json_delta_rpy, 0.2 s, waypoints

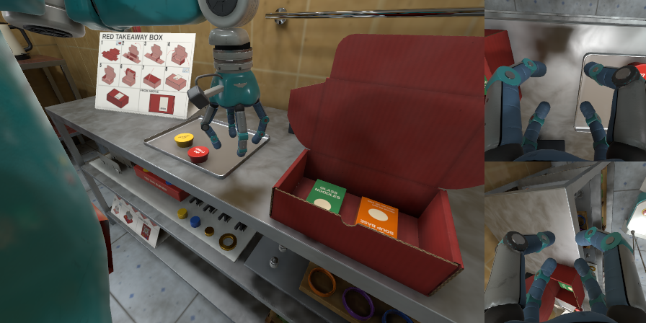R 373 -298 921, 45 24 -86, -71 68 -18, 36, tips 0 -24 123, 24 0 123, 0 25 123, -24 0 123. L 350 333 869, 2 -1 -100, -89 46 -2, 59, tips 0 36 123, 36 0 123, 0 -36 123, -36 0 123. Base. Head 49 34. Camera 134 67 1055, 54 62 -57, 76 -65 0

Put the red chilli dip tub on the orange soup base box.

{"right": {"position": {"x": 0.2, "y": -0.1, "z": 0.0}, "thumb": {"thumb_x": 0.0, "thumb_y": -0.5, "thumb_z": 0.0}, "index": {"index_x": -0.5, "index_y": 0.0, "index_z": -0.2}, "middle": {"middle_x": 0.0, "middle_y": 0.3, "middle_z": 0.1}, "ring": {"ring_x": 0.2, "ring_y": 0.0, "ring_z": 0.0}}, "left": {"position": {"x": -14.4, "y": 49.3, "z": -4.2}, "rotation": {"roll": 0.4, "pitch": 0.4, "yaw": 0.8}, "thumb": {"thumb_x": 0.0, "thumb_y": 0.8, "thumb_z": 0.2}, "index": {"index_x": 0.1, "index_y": 0.0, "index_z": 0.1}, "middle": {"middle_x": 0.0, "middle_y": -0.1, "middle_z": 0.1}, "ring": {"ring_x": -0.4, "ring_y": 0.0, "ring_z": 0.1}}, "head": {"pan": -0.1, "tilt": 0.0}}
